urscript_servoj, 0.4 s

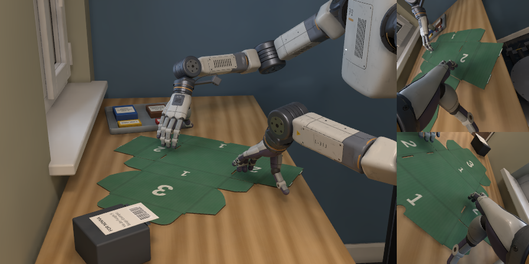R joints 43 41 -48 83 79 -66 -43, 572 -199 14, -2 -4 -100, 38 92 -4, 96, tips 15 -36 107, 21 130 107, 4 130 108, -13 130 105, -30 123 86. L joints 23 54 -50 126 57 -60 -12, 375 135 16, -1 4 -100, -38 92 4, 96, tips 15 36 106, 21 -130 107, 4 -130 108, -13 -131 105, -31 -125 83. Torso joints 741. Base. Camera 620 1270 579, -6 -94 -35, -100 7 0
servoj([0.7524, 0.7092, -0.8442, 1.4524, 1.3731, -1.1433, -0.7531]) # right
rq_move(0) # right
set_thumb([0.015, -0.036, 0.107]) # right
set_index([0.021, 0.130, 0.107]) # right
set_middle([0.004, 0.130, 0.108]) # right
set_ring([-0.013, 0.130, 0.105]) # right
set_little([-0.030, 0.123, 0.086]) # right
servoj([0.3952, 0.9338, -0.8679, 2.1930, 1.0015, -1.0409, -0.2122]) # left
rq_move(0) # left
set_thumb([0.015, 0.036, 0.106]) # left
set_index([0.021, -0.130, 0.107]) # left
set_middle([0.004, -0.130, 0.108]) # left
set_ring([-0.013, -0.131, 0.105]) # left
set_little([-0.031, -0.125, 0.083]) # left
set_torso([0.741])
set_base([0.000, 0.000, 0.0000])

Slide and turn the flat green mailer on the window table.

servoj([0.7064, 0.7472, -0.8514, 1.5591, 1.2569, -1.0423, -0.7223]) # right
set_little([-0.030, 0.125, 0.084]) # right
servoj([0.3544, 0.9276, -0.8855, 2.2492, 0.8017, -1.0295, -0.1676]) # left
set_thumb([0.015, 0.037, 0.106]) # left
set_middle([0.004, -0.131, 0.108]) # left
set_little([-0.030, -0.125, 0.084]) # left
set_base([0.000, 0.000, -0.0001])
